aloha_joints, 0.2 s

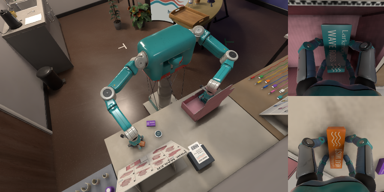R joints 38 81 -51 81 88 -72 -84, 431 -563 14, 0 1 -100, -3 100 1, 64, tips 0 -39 123, 39 0 123, 0 39 123, -39 0 123. L joints 70 29 -69 90 72 -91 28, 454 89 33, 0 5 -100, -72 70 4, 71, tips 0 42 123, 41 0 122, 0 -42 123, -42 0 123. Torso joints 407. Base. Camera 765 -564 1035, -53 21 -82, 51 85 -11
[1.222, 0.508, -1.213, 1.571, 1.256, -1.591, 0.492, 0.56, 0.000, 0.042, 0.123, 0.041, 0.000, 0.122, 0.000, -0.042, 0.123, -0.042, 0.000, 0.123, 0.668, 1.407, -0.891, 1.408, 1.541, -1.265, -1.465, 0.51, 0.000, -0.039, 0.123, 0.039, 0.000, 0.123, 0.000, 0.039, 0.123, -0.039, 0.000, 0.123, 0.407, 0.000, 0.000, 0.000]

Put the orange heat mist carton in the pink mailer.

[1.206, 0.500, -1.224, 1.558, 1.238, -1.573, 0.485, 0.45, 0.000, 0.029, 0.120, 0.021, 0.001, 0.118, 0.003, -0.022, 0.119, -0.023, 0.001, 0.119, 0.666, 1.405, -0.892, 1.408, 1.539, -1.262, -1.464, 0.44, 0.000, -0.034, 0.123, 0.034, 0.000, 0.123, 0.000, 0.034, 0.123, -0.034, 0.000, 0.123, 0.407, 0.000, 0.000, 0.000]
